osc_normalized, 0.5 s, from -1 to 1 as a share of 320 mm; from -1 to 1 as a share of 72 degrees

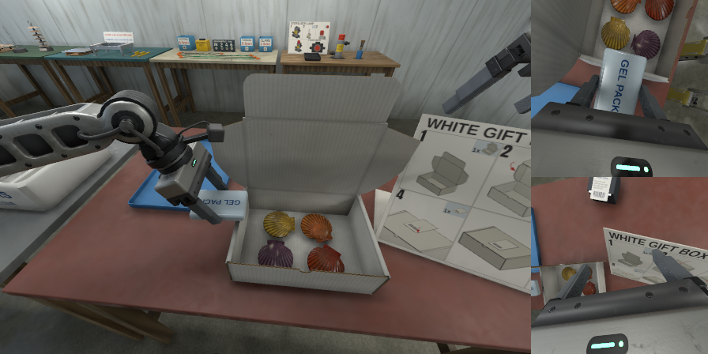R 448 -330 318, 47 4 -88, 8 -100 0, 110. L 381 118 130, 5 -42 -91, -100 -2 -5, 70. Base. Head 3 42. Camera 123 5 440, 74 4 -67, 6 -100 0

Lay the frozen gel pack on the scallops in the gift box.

[0.000, 0.000, 0.000, 0.000, 0.000, 0.000, -1.00, -0.014, -0.341, 0.020, 0.007, 0.023, -0.023, -0.18, 0.000, 0.000, 0.000, 0.000, 0.000]
